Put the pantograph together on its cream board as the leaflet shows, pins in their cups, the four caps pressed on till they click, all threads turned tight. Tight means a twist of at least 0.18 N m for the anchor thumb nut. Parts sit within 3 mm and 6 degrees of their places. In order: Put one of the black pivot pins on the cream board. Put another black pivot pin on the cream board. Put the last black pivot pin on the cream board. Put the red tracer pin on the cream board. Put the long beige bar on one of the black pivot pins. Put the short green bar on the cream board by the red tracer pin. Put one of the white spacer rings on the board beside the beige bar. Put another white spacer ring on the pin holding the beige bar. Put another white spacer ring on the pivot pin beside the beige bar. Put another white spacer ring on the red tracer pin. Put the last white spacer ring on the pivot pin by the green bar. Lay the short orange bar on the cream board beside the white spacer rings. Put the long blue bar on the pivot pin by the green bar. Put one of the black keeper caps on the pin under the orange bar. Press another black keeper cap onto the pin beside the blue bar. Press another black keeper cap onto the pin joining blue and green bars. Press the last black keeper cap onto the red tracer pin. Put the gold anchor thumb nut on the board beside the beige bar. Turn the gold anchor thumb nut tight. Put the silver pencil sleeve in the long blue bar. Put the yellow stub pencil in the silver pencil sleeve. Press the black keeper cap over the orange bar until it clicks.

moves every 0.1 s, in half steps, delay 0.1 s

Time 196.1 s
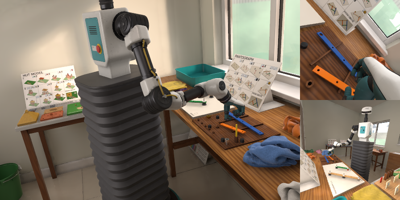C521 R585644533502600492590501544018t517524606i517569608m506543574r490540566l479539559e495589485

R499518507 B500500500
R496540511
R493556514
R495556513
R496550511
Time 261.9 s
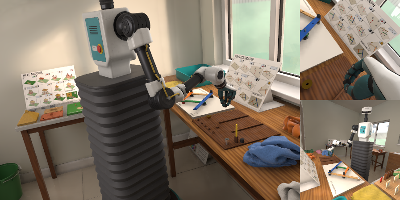C521 R584636576500600501572500570009t515535623i524558625m506558625r490542556l478542550e502597514

B500500581
B500500576
B500500572
B500500566
B500500558
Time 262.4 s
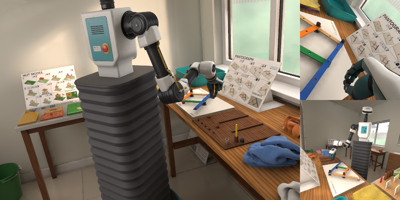C521 R575636609499600500552500585009t515535623i524558625m506558625r490542556l478542550e511597527

B500500549
B500500539
B500500528
B500500517
hold
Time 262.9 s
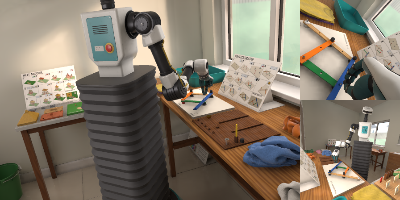C521 R567636627499600500539500592009t515535623i524558625m506558625r490542556l478542550e516597538

hold
hold
hold
hold
R496504495501500493500
R494508492501500488500
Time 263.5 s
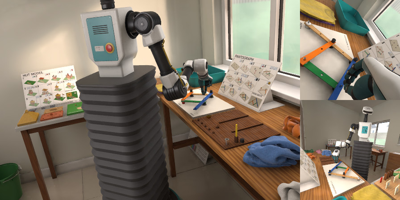C521 R567636627499600500539500592009t515535623i524558625m506558625r490542556l478542550e516597538

R492512493
R496510497500500496500
R498516501499500498500
R498518501
R498516501
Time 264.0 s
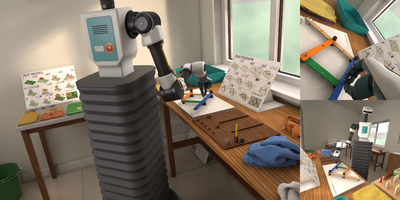C521 R566640626505600501539498592009t515535623i524558625m506558625r490542556l478542550e512598537

R498512501
R498508501
R498506501
hold
hold
